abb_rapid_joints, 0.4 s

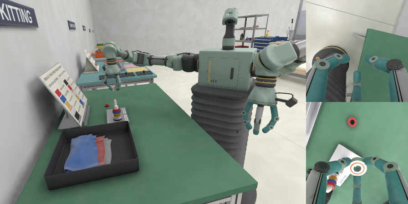R joints 75 89 -54 93 -146 144 -15, 341 -595 147, 0 0 -100, -79 62 0, 34, tips 0 -23 146, 21 12 146, -23 14 146. L joints 131 42 -127 117 -98 79 42, 468 220 140, 17 0 -99, 99 0 17, 38, tips 0 27 146, 23 -13 146, -23 -13 146. Torso joints 313. Base. Camera 1137 245 481, -77 -53 -37, -55 83 -5
T_ROB_R: MoveAbsJ [75.2,88.8,-54.3,92.5,-145.8,143.5,-14.8], vmax, fine, tool0;
T_ROB_R: g_MoveTo 33.6;
T_ROB_R: Set_thumb [0.0,-23.0,146.1];
T_ROB_R: Set_index [20.9,12.3,146.2];
T_ROB_R: Set_middle [-23.3,13.7,146.1];
T_ROB_L: MoveAbsJ [130.5,41.8,-127.1,116.8,-98.4,79.1,42.2], vmax, fine, tool0;
T_ROB_L: g_MoveTo 37.6;
T_ROB_L: Set_thumb [0.0,27.1,146.2];
T_ROB_L: Set_index [23.0,-13.1,146.4];
T_ROB_L: Set_middle [-23.4,-13.1,146.1];
Set_torso [313.2];
Set_base [0.0,0.0,0.0];

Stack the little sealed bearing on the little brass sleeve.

T_ROB_R: MoveAbsJ [81.1,80.6,-59.1,91.0,-149.9,146.7,-17.7], vmax, fine, tool0;
T_ROB_R: g_MoveTo 18.7;
T_ROB_R: Set_thumb [0.0,-13.3,142.1];
T_ROB_R: Set_index [7.1,5.4,140.2];
T_ROB_R: Set_middle [-8.7,6.3,140.1];
T_ROB_L: MoveAbsJ [130.6,41.9,-126.9,116.9,-98.4,79.4,42.2], vmax, fine, tool0;
T_ROB_L: g_MoveTo 37.5;
T_ROB_L: Set_thumb [0.0,27.7,146.0];
T_ROB_L: Set_index [22.9,-13.0,146.4];
T_ROB_L: Set_middle [-23.6,-13.1,146.1];
Set_base [0.1,0.0,0.0];
